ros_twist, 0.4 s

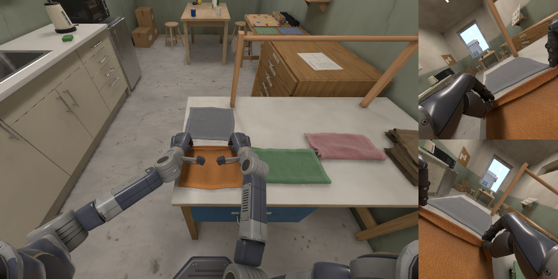R 595 -98 842, 49 15 -86, 87 0 50, 0, tips 16 37 124, 22 51 126, 7 51 124, -13 47 122, -28 49 110. L 594 87 843, 49 -16 -86, -87 0 -49, 0, tips 16 -37 124, 21 -52 126, 5 -52 124, -12 -47 122, -28 -49 109. Base. Head 0 48. Camera 112 1 1418, 67 0 -74, 0 -100 0

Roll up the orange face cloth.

right_twist: {linear: {x: -0.032, y: -0.001, z: -0.022}, angular: {x: -0.01, y: -0.48, z: 0.00}}
right_gripper: {position: 0.000}
right_thumb: {thumb_x: 0.000, thumb_y: 0.000, thumb_z: 0.000}
right_index: {index_x: 0.000, index_y: 0.000, index_z: 0.000}
right_middle: {middle_x: 0.000, middle_y: 0.000, middle_z: 0.000}
right_ring: {ring_x: 0.000, ring_y: 0.000, ring_z: 0.000}
right_little: {little_x: 0.000, little_y: 0.000, little_z: 0.000}
left_twist: {linear: {x: -0.032, y: 0.001, z: -0.023}, angular: {x: 0.00, y: -0.50, z: 0.02}}
left_gripper: {position: 0.000}
left_thumb: {thumb_x: 0.000, thumb_y: 0.000, thumb_z: 0.000}
left_index: {index_x: 0.000, index_y: 0.000, index_z: 0.000}
left_middle: {middle_x: 0.000, middle_y: 0.000, middle_z: 0.000}
left_ring: {ring_x: 0.000, ring_y: 0.000, ring_z: 0.000}
left_little: {little_x: 0.000, little_y: 0.000, little_z: 0.000}
cmd_vel: {linear: {x: 0.000, y: 0.000}, angular: {z: 0.000}}
head: {pan: 0.00, tilt: 0.00}
